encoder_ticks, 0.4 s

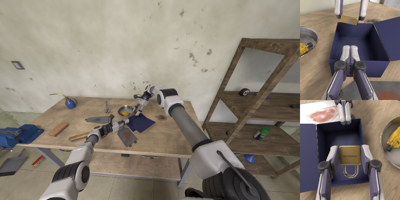R joints 100 18 35 36 -81 60, 710 -301 110, -2 66 -75, 100 3 0, 37. L joints 73 -21 11 87 -59 65, 697 -210 70, 12 -98 -18, -99 -12 1, 0. Torso joints 725. Camera 130 -51 675, 68 -45 -58, -56 -83 0
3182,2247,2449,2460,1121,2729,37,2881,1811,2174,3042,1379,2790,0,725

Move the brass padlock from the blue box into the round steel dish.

3221,2278,2587,2624,1252,2695,29,2876,1812,2167,3034,1381,2796,0,725
